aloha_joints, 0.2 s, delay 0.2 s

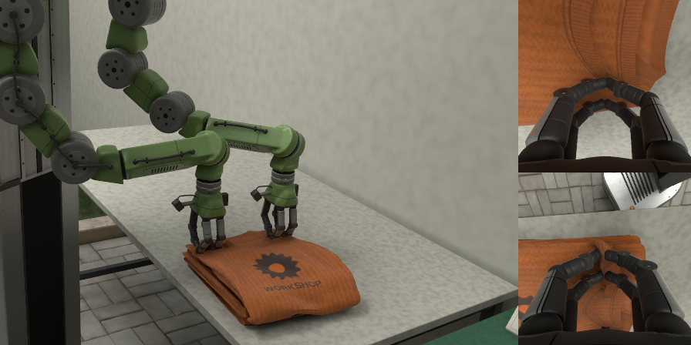R joints -47 1 25 73 138 120 38, 366 106 75, 1 0 -100, -84 54 -1, 0, tips 19 -10 145, 18 6 143, -18 6 143, -18 -8 143. L joints 11 -13 56 47 35 -109 -9, 482 279 74, 0 0 -100, -84 54 0, 0, tips 18 7 144, 18 -3 142, -18 -4 142, -18 5 142. Torso joints 840. Base. Camera 1046 -1095 775, -39 85 -34, 89 44 8
[0.199, -0.229, 0.973, 0.825, 0.611, -1.901, -0.155, 0.00, 0.018, 0.007, 0.144, 0.018, -0.003, 0.142, -0.018, -0.004, 0.142, -0.018, 0.005, 0.142, -0.819, 0.011, 0.430, 1.268, 2.417, 2.102, 0.666, 0.00, 0.019, -0.010, 0.145, 0.018, 0.006, 0.143, -0.018, 0.006, 0.143, -0.018, -0.008, 0.143, 0.840, 0.000, 0.000, 0.000]

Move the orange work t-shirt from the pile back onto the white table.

[0.199, -0.235, 0.987, 0.829, 0.619, -1.917, -0.147, 0.00, 0.018, -0.006, 0.137, 0.018, 0.013, 0.132, -0.018, 0.013, 0.132, -0.018, -0.013, 0.132, -0.819, 0.011, 0.427, 1.268, 2.422, 2.098, 0.669, 0.00, 0.019, 0.011, 0.133, 0.018, -0.020, 0.128, -0.018, -0.022, 0.126, -0.018, 0.020, 0.126, 0.840, 0.000, 0.000, 0.000]
